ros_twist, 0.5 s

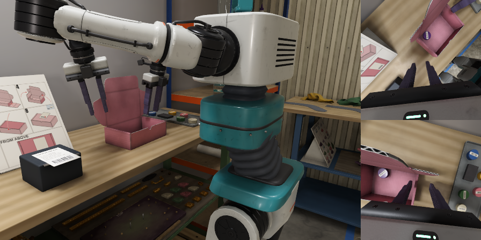R 516 -104 98, 20 2 -98, 9 -100 0, 59. L 465 209 161, 2 -24 -97, -60 -78 18, 34. Base. Camera -267 742 361, 57 -78 -26, -80 -59 1

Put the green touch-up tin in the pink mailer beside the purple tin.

right_twist: {linear: {x: -0.009, y: -0.276, z: -0.030}, angular: {x: 0.00, y: -0.01, z: -0.08}}
right_gripper: {position: 0.059}
left_twist: {linear: {x: 0.000, y: 0.000, z: 0.000}, angular: {x: 0.00, y: 0.00, z: 0.00}}
left_gripper: {position: 0.034}
cmd_vel: {linear: {x: 0.000, y: 0.000}, angular: {z: 0.000}}
